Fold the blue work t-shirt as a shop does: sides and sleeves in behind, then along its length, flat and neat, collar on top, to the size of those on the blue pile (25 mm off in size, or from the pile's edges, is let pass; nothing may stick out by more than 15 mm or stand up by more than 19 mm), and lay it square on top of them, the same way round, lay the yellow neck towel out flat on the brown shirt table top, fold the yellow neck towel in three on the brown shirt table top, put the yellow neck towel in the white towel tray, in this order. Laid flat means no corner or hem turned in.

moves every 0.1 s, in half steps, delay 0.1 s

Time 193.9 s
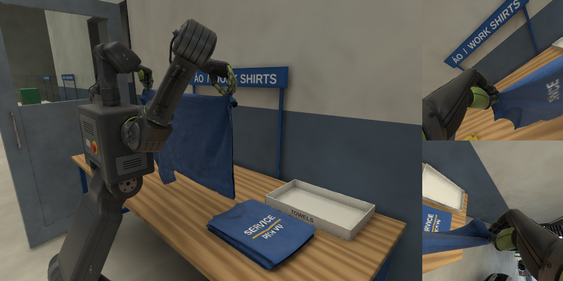C516 R510520471522583449597485519001t513543623i520558626m504558626r487549621l472552609e487484415 L420519585514598511423518438000t515463626i521449626m505449627r488453622l472451609e349528598

R502502501477490497500 L502498501
R502502501477490497500e492490517 L503498500
R502502501477488497500 L503496500
R502500501477488497500 L503496500
R500500500480490497500
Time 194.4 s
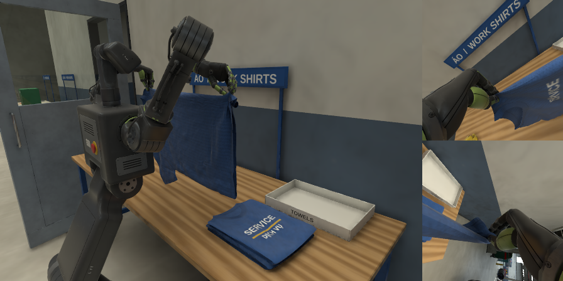C516 R511520472531569435594488532000t513543623i520558626m504558626r487549621l472552609e485481421 L421519586514598511423518438000t515463626i521449626m505449627r488453622l472451609e350528598

R500502500482490496500 L501498498
R500502500487492497500
R501500498491496498500
L500498497
hold
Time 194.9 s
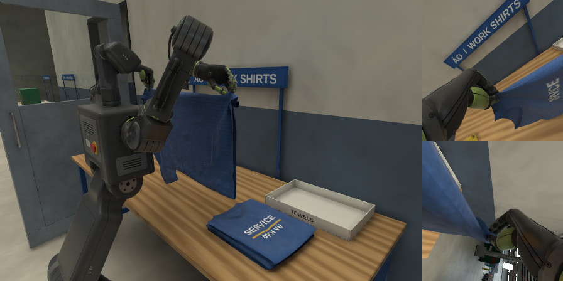C516 R511520473537559428591491539000t513543623i520558626m504558626r487549621l472552609e485480424 L421519586514598511423518438000t515463626i521449626m505449627r488453622l472451609e350528598

hold
L500496497
hold
hold
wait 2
B498502500
